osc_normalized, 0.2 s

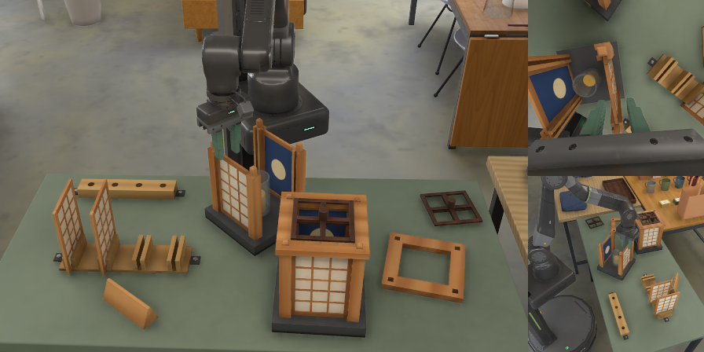R 434 -295 230, 0 0 -100, 21 -98 0, 32. Base. Camera 1502 -703 1013, -73 34 -60, 43 90 -2

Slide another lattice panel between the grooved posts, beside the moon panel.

[-0.136, -0.176, 0.138, -0.001, -0.002, -0.172, 0.42, 0.000, 0.000, 0.000]
